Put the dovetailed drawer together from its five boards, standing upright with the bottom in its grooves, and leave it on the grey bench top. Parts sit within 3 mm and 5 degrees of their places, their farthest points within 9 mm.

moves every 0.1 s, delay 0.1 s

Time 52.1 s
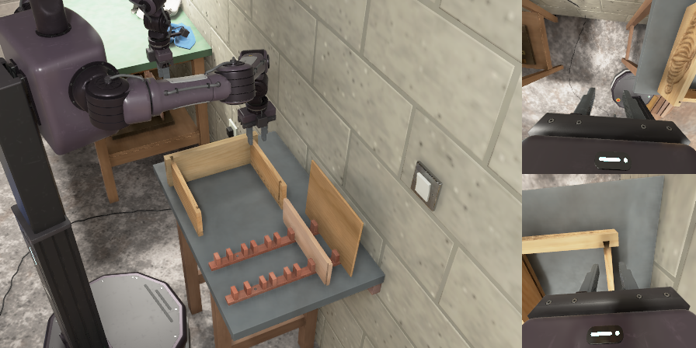C543 R498794610500600501591499541036e484696542 L420769658500600500541500409050e354669673

R522471468499500501500e509478477
R525474463e507475476
R527475461
R528475460499500501500
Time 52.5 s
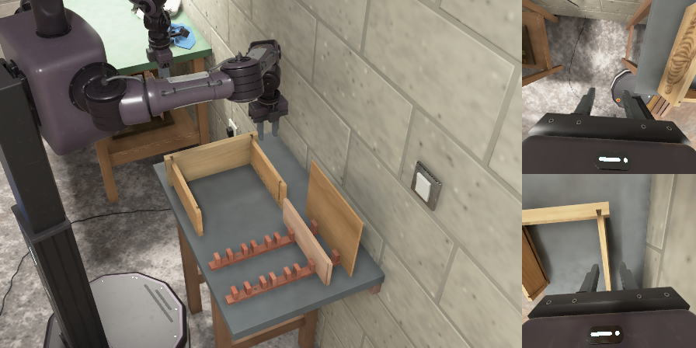C543 R507781597499600500591500541036e488685530 L420769658500600500541500409050e354669673

R527476460
R528476460e500482477
R527477460499500501500e498481481
R526477460e498486483
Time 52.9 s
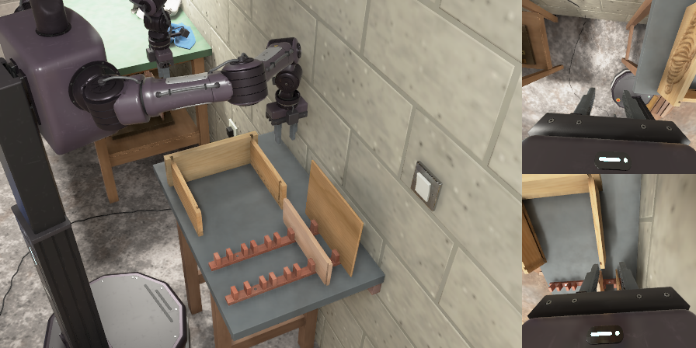C543 R520771579499600499591502541036e489678516 L420769658500600500541500409050e354668673

R526481459
R526487457
R525491455
R524495454
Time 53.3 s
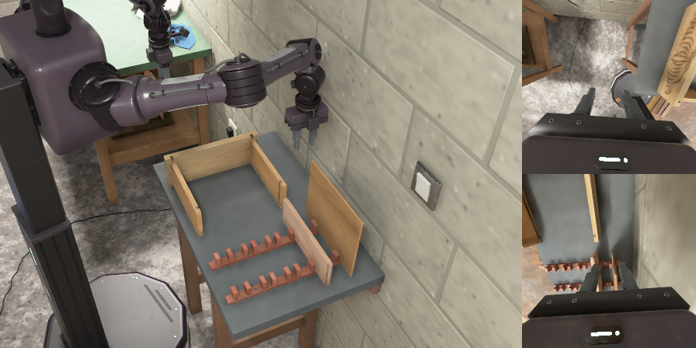C543 R532763562498600499591503541036e488673506 L420769658500600500541500409050e354669673

R524498453
R523501454
R521501456
R518500463
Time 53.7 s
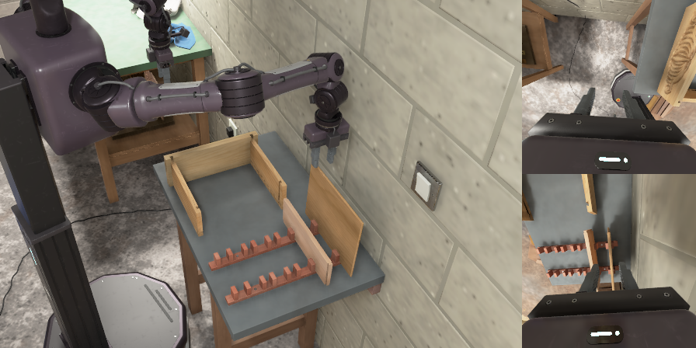C543 R543762541497600499591503541036e487674497 L420769657500600500541500409050e354669673

R514499471
R508499481
R504500488
hold
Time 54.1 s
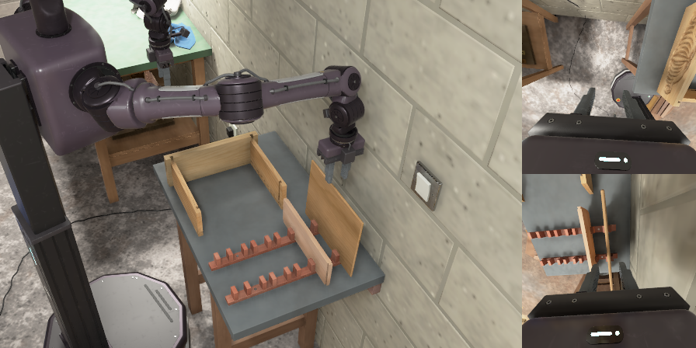C543 R550762528497600499591503541036e487675495 L420769657500600500541500409050e354669673

R499499498
hold
hold
hold
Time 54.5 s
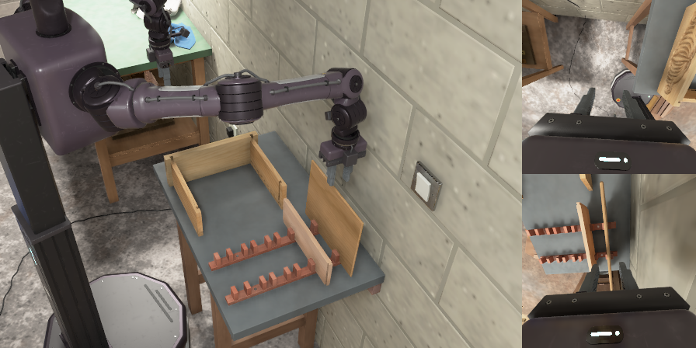C543 R551762526498600499591503541036e487675494 L420769657500600500541500409050e354669673

hold
R497498501
R497498502
hold
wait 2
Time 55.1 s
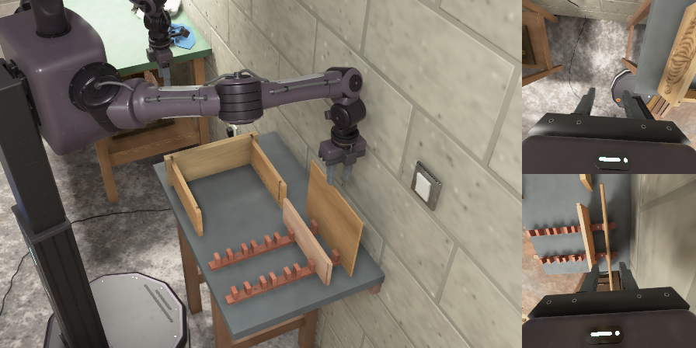C543 R550762527498600499591503541036e487675494 L420769657500600500541500409050e354669673

hold
L502500499501500500500
R498499500 L509500497
L516501494502500501500
L522502491503500501500
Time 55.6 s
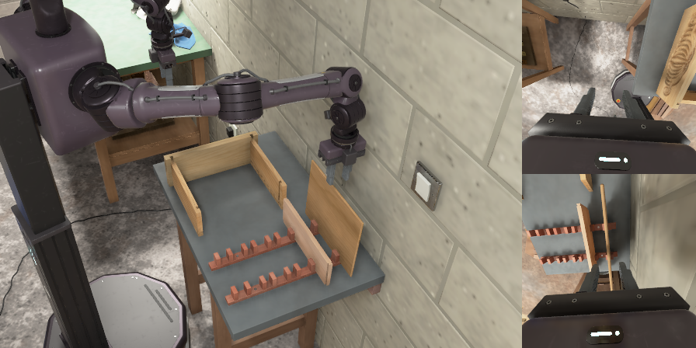C543 R550762527498600499591503541036e487675494 L423769657500600501541501409050e357668673

L528503485503500501500
L534504478503499500500
L536506470
L537507462
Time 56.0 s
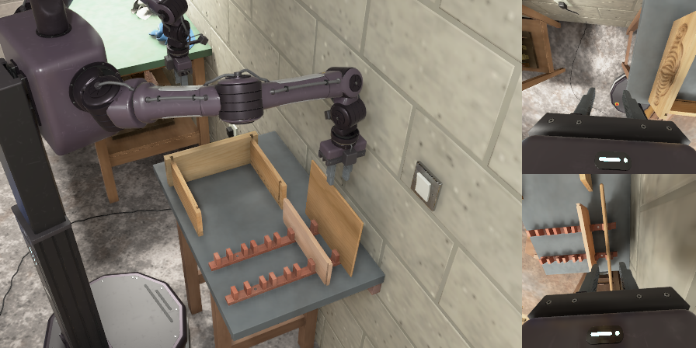C543 R550762527498600499591503541036e487675495 L437771649498600506542506409050e373668669

L536508455500501499500e547516478
L532509451499501499500
L528509449498500499500
L522507450498500499500
